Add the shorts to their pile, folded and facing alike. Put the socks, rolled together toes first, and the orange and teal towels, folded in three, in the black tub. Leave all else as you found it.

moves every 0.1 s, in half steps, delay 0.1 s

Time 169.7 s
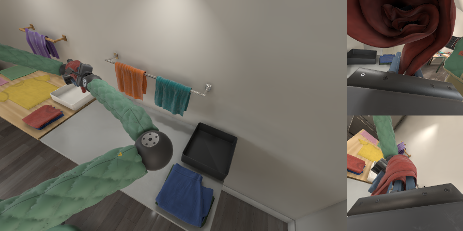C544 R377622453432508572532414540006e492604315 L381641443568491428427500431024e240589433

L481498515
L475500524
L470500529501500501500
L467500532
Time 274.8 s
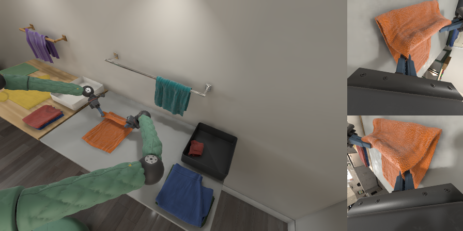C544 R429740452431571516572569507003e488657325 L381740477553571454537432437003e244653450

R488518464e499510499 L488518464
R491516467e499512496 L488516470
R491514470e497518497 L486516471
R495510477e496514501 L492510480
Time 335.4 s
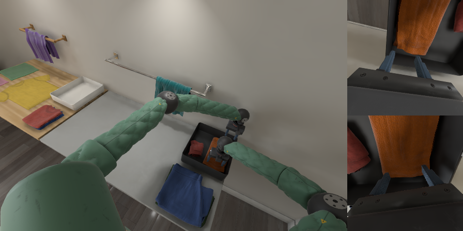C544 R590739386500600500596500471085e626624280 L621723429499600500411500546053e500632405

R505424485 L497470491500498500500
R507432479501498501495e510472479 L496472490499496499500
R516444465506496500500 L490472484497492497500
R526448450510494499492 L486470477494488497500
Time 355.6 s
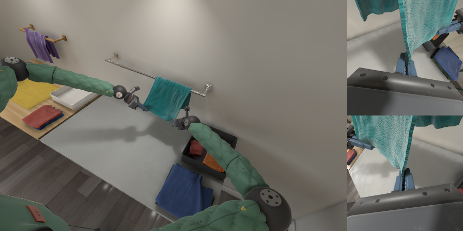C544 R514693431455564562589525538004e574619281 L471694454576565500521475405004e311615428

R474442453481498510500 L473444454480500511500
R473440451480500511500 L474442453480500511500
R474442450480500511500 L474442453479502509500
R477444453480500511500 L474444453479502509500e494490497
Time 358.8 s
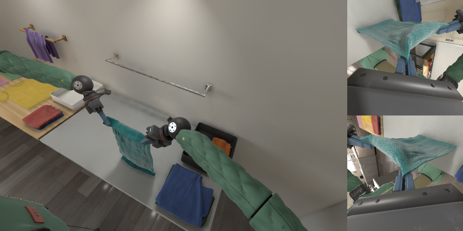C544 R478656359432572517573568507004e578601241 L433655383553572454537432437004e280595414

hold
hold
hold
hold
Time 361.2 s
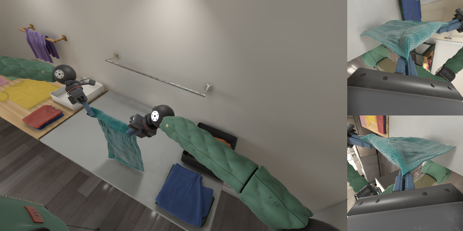C544 R461646364432571516573568507004e575591256 L414646388554571454536432437004e259600403

R472500508 L472500508e485506490
R476500507 L476500507
R483498502 L482500504
R490498501 L486500503
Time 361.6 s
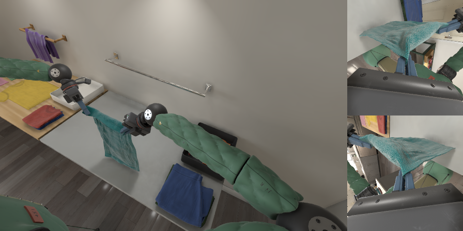C544 R454646366432571515573568507004e573589262 L409646390554571454536431437004e254602400

R494498500
hold
hold
hold
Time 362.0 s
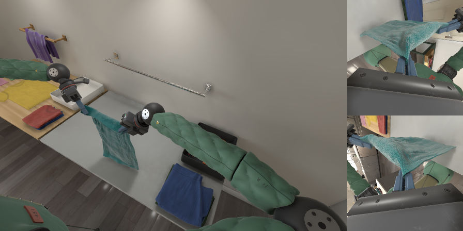C544 R453647367432571516573568507004e572588264 L407647391554571454536431437004e252603399

hold
hold
R504498493 L501498496
hold
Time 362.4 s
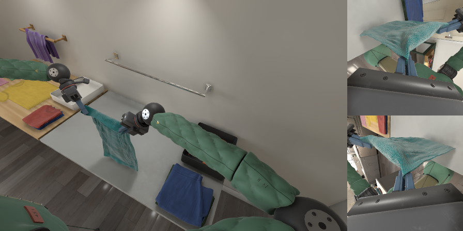C544 R453647367432571516573568507004e573589264 L407647391554571454536432437004e252603399

R504498496
Re498498507
hold
hold
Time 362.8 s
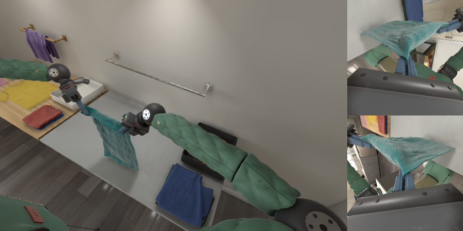C544 R453647367432571516573568507004e573588263 L407647390554571454536432437004e252603399

hold
hold
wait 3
R503500503 L504500504
R508504511 L508504511
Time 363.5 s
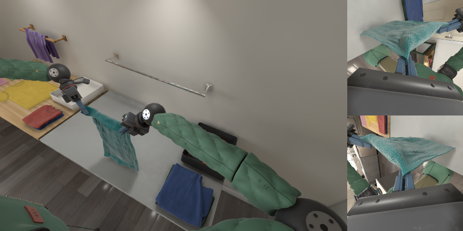C544 R453647367432571516573568507004e572588263 L407647390554571454536432437004e252603399

R514512523 L515510522
R516516531 L518514530500500503500
R519522537503502500500 L522520537
R522526540 L523526539e538498528
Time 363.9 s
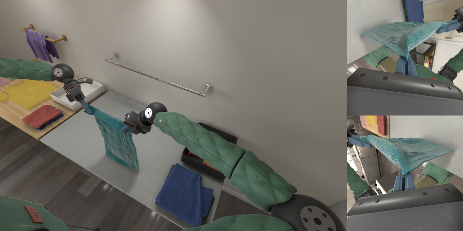C544 R455649371432571516573568507004e572590266 L410649395553571454537432437004e256603401

R523530539 L523530539e536498526
R523530539 L523530539
R522532537 L520532539
R522534540e494522542 L522534540
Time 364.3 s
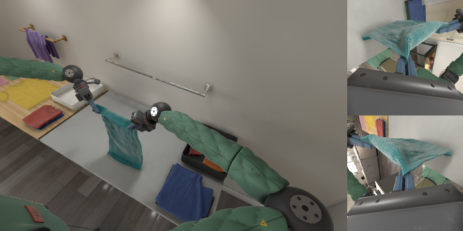C544 R460656380432571517573568507004e572593271 L414656404553571454537432437004e262603406

R522534540 L520534539
R520534539 L520534539
R521534536 L521534536
R521534536 L521534536
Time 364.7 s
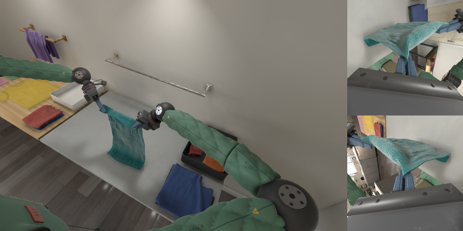C544 R464663389432571517573568507004e572597277 L419663412553571454537432437004e267606410

R522536537 L521536536
R521536536 L521536536e543514525
R521538536 L519538537e546514525
R521538536 L521538536e546516525
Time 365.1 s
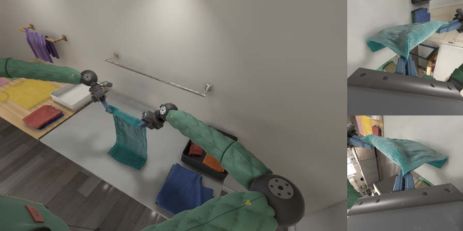C544 R469671397432571517573568507004e571603283 L423671421553571454537432437004e273608414

R521536536 L521536536
R521536536e489526541 L521536536
R521538536 L519538534
R519538534 L519536534
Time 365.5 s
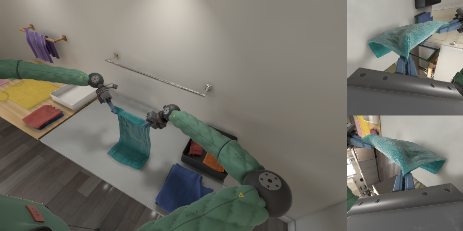C544 R473680405432571517573568507004e570607289 L427680429553571454537432437004e280611417

R519540534 L521538536
R521536536 L521538536
R522538534 L519538534
R521538536 L521538536
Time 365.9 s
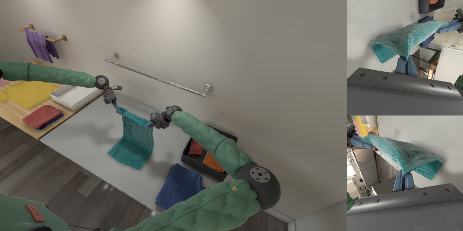C544 R477688413432571517573568507004e568613294 L431689437553571454537432437004e287616421

R522538537 L520536539
R522534540 L522536540e555524519
R523536541e478536549 L523536541
R523534541 L523534541
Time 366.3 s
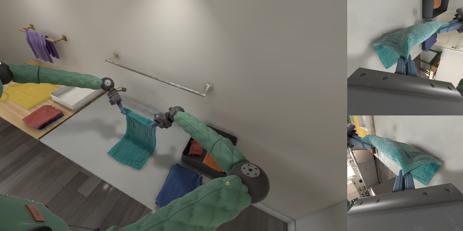C544 R481697422432571517573568507004e566619300 L436697445553571454537432437004e294620424

R525534543 L522534543
R522536543 L522536543
R523536541 L523536541
R522536540 L523538539
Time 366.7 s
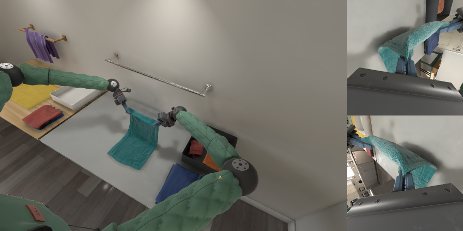C544 R486705431431571517573568507004e563625307 L441705455553571454537432437004e303625426

R522538537 L521538536
R516538531 L518538533
R516540526 L515540527
R514542523 L512542521
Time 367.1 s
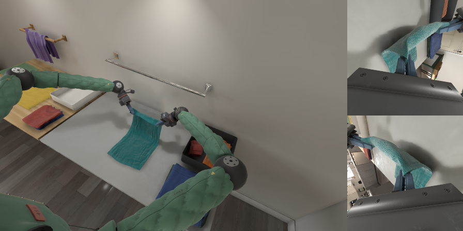C544 R490713440431571517573568507004e559632313 L445714463553571454537432437004e311631428

R510546516e471540539 L508544514
R507552510e471544539 L507550510
R504554507 L504554507
R503556503 L501556504e542542501
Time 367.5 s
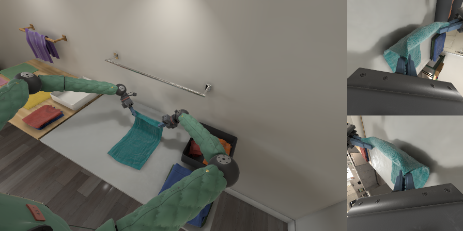C544 R493723444431571517573568507004e556638318 L447724467553571454537432437004e317637429

R499542496 L499544496
R495534483 L495532483
R485524467 L485524467
R477518453 L475518454
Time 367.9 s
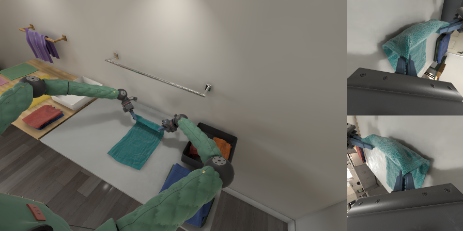C544 R492734444432571517573568507004e554644319 L447734467553571454537432437004e319642429

R473514446 L470514446
R473508446 L471508447
R480504453 L477504453
R485502464 L482500464
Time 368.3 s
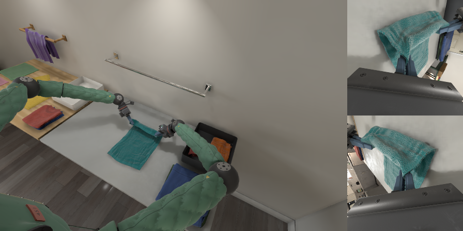C544 R487737434432571517573568507004e558644313 L442738457553571454537432437004e311643427

R490498481 L493498481
R497498491
L500496497
hold
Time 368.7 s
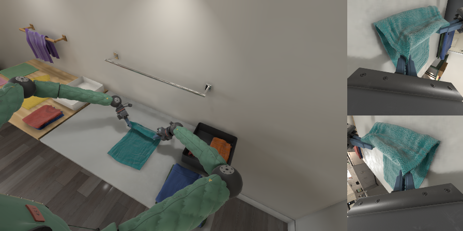C544 R485738429432571517573568507004e560644311 L440738452553571454537432437004e307642427

hold
hold
R499496499 L499496499
R499496499
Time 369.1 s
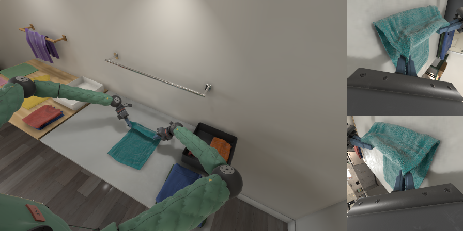C544 R485738429432571517573568507004e560644310 L440738452553571454537432437004e307642427

R499496499 L499496499
L499496499
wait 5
R499498493 L499498493
R496502487 L497502489
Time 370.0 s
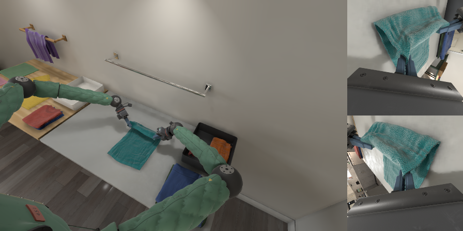C544 R485738429432571517573568507004e560643311 L439738452553571454537432437004e307642427

R495504480 L495504480
R492508474 L493506476e510508502
R491510470499500499500e497510503 L494510470
R489514466e497510503 L492512469
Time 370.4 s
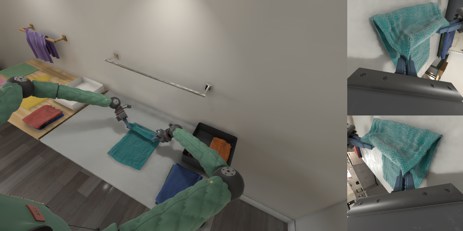C544 R483740425432571517573568507004e561644309 L438740449553571454537432437004e306642426

R491512467e497512503 L491512467
R489516466e499518499 L489514466
R491514470 L489514469
R493512473 L491512473
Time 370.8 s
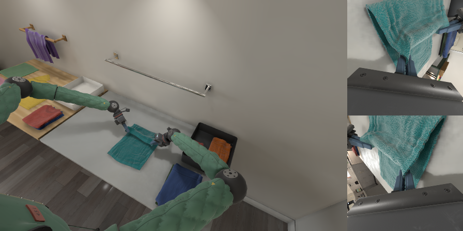C544 R481743419432572517573568507004e562643306 L436743442553571454537432437004e303642426

R493508479 L492510480
R496506484 L495506483
R496502490
hold
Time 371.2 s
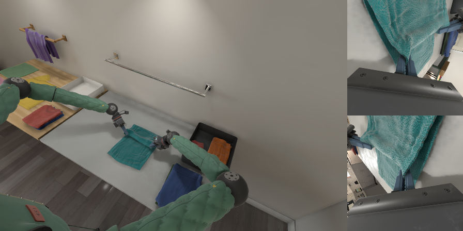C544 R480745415432572517573568507004e563644304 L435745438553571454537432437004e302643425

hold
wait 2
R501496499500500500516 L500498497500500500516
hold
R500498497
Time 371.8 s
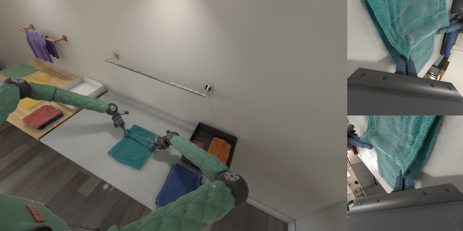C544 R480745415432572517573568507005e563644304 L435745439553571454537432437004e302643425

hold
hold
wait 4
R500498500
hold
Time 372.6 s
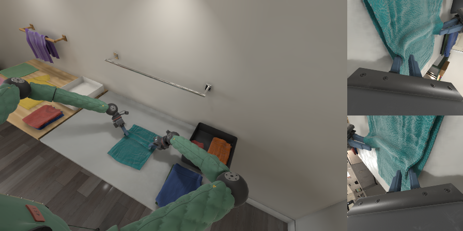C544 R480745415432572516573568507020e563644304 L435746438553571454537432437020e302643425

hold
hold
R503496489 L492496497
R505496479 L483496494
R508496468501498501500 L472494488501500499500
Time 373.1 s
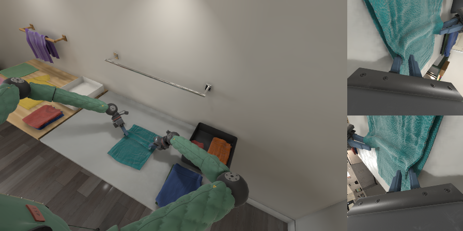C544 R480745415432571516573568507020e563644304 L435746438553571454537432437020e301643425

R508494459500498503504 L464492482501500499504
R508488448 L455488477
R507482444500500500507 L452482474500502500507
R502478445501496496500 L455478468503504500500
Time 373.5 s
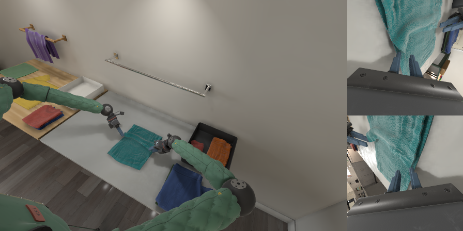C544 R482744406431571516572569507027e567644297 L426744435553571454537432437027e294642423

R495474452502492493503e507474490 L464474465507508502503
R488470459503484489500e500464508 L474470464513516504500
R485468462506476483504 L478468466517524506504
R482466464506472480500 L484464466518528507500e521456510
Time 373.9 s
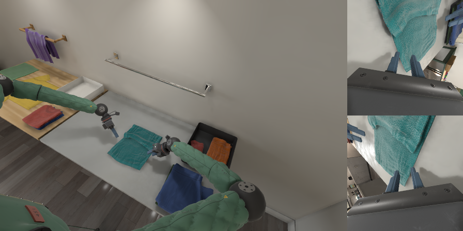C544 R481739396435575512576564514034e570636292 L419739428548575455532437429034e286637421

R482464464506472480503e491476520 L485466464521528507503e521456510
R484466469507472479500e490456527 L487466466521528507500e520478509
R485472467506472477503e488470525 L485472467521528507503e518468507
R484474474506472477500e482452536 L486476471521528507500
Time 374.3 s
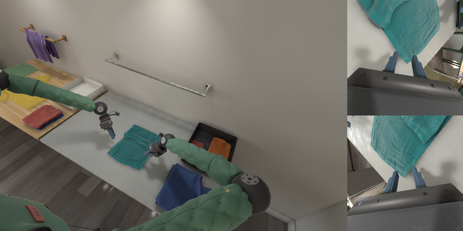C544 R477733390445583504579551533040e569626294 L416733421536583458520449416040e286628421

R485484473506472480500e479456539 L489482472521528507500
R486492477506472480500 L489494472521526507500
R486498477507472479500 L491496473521528507500
R486498480507472479500e481492535 L492498474521528507500
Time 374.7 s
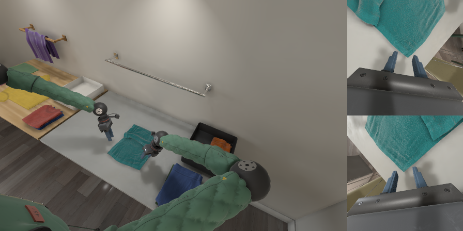C544 R474730385457590499578537551040e566616300 L414731416524591466504464407040e290620422

R486500480506472477503e487510527 L495498474521528507503e527496510
R483502480506472477500 L495502472521528507500e532504511
R483504483507474479500 L496506473521528507500e530512510
R483504486506474480500 L499504476520528506500
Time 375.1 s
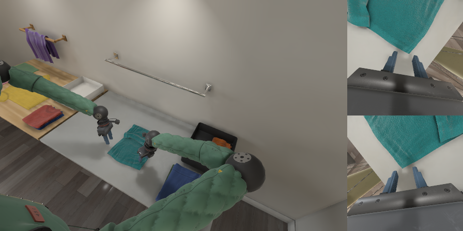C544 R471731381472596496570523567043e563613305 L412731411513596476487478403043e294617423

R483510486506472480500e478508538 L498510474520528506500
R483510488507472479500e477514539 L502510476521526507500e538508513
R485516487507472479500e478522538 L503516475521526507500e532528513
R485518490506474480500e475516541 L505518479520524506500e532526513
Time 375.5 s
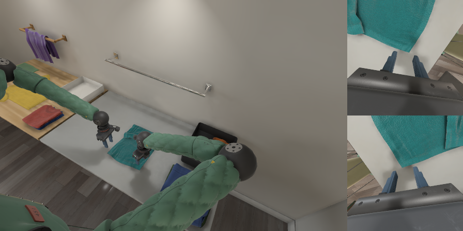C544 R468733379487599497558510581043e558611312 L412734407505599488469491406043e299617425

R487518493505478485500 L503516483517522506500e538516511
R490514496504484487500e481516529 L502514487513516504500e537508509
R494510497503490492500e491524517 L502510490508512503500
R497504497501494496500e496520510 L502502493
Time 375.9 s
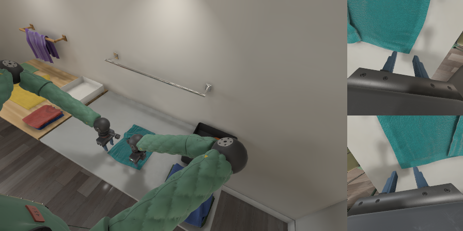C544 R466737378497600499547502588043e554613319 L413737404501600498457499410043e305620427

R499500496501498499500 L501500496503502500500
hold
hold
L500496497
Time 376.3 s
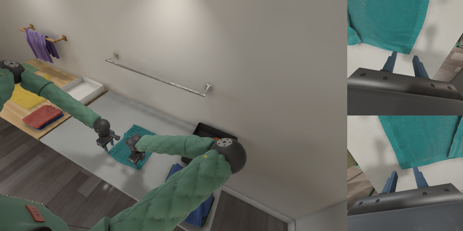C544 R465738378499600500545500589043e554614320 L413738404501600500454501411043e306620427

R501498499
hold
R501498499 L501498496
hold
hold
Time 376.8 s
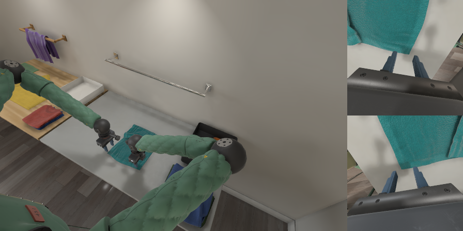C544 R465738378499600500545500589043e554614320 L413738403501600500454501411043e306620427

R500498497
hold
R500502497 L501500499
R500506497 L499506499
R501514496 L499512499
R501520496 L499520499
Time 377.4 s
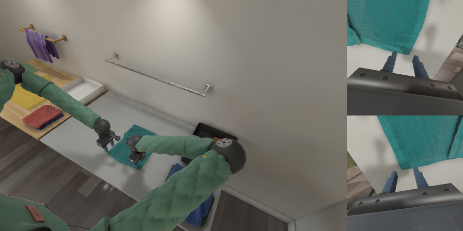C544 R465739378499600500545500589043e554615320 L413739403501600500454501411043e307620427

R501526496 L499526499
R501532496 L499532499
R501532496 L499532499499500501500
R503530497e499540504 L499528499e511534503
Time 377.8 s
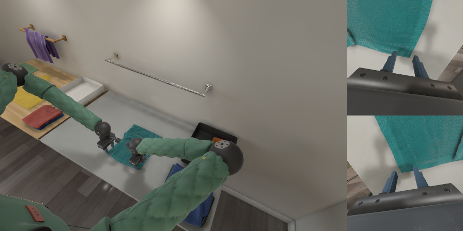C544 R466744378499600500545500589043e554619321 L413744404501600500454500411043e307624428

R503524497501500499500e503546500 L499522499e503536503
R501518496e506546494 L499518496e496542499
R500508497e504534496 L500508497e499530499
R500502497500500500500e500520500 Le503516500
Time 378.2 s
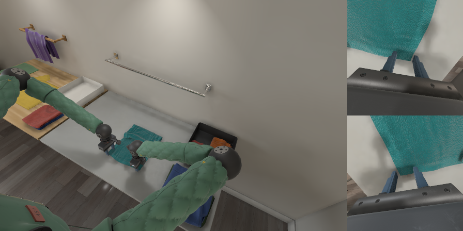C544 R466750378500600500545500589043e555626320 L413750404500600500454500411043e307630428

hold
hold
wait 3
R499498496
hold
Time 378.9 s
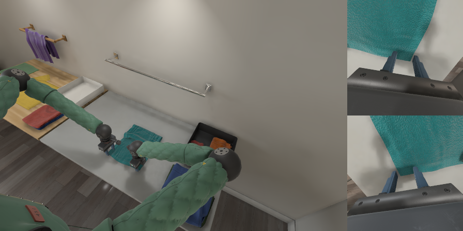C544 R466751378500600500545500589043e555628319 L413751404500600500454500411043e306632427

hold
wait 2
R500500497 L501500499
R500502497 L501502499
R500504497 L500504497
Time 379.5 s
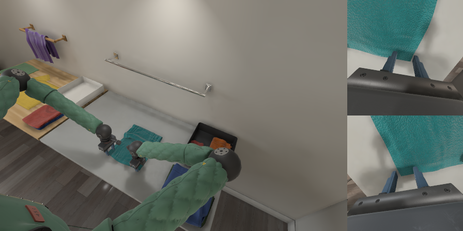C544 R466751378500600500545500589043e555628319 L413751404500600500454500411043e306632427

R500504497 L500504497
R500504497 L500504497
R499504499 L499502499
R500504497 L499502499
